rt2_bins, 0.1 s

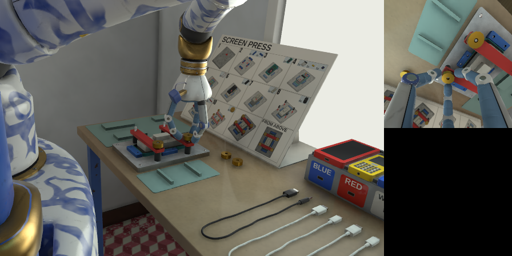R 273 -383 60, 1 0 -100, 96 29 1, 31, tips 0 -23 147, 20 12 147, -20 12 146. Base. Camera -441 -117 359, 88 -33 -35, -33 -94 6

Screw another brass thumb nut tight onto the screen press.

0 128 128 128 130 129 173 201 128 128 128 128 128 128 128 128 128 128 128 128
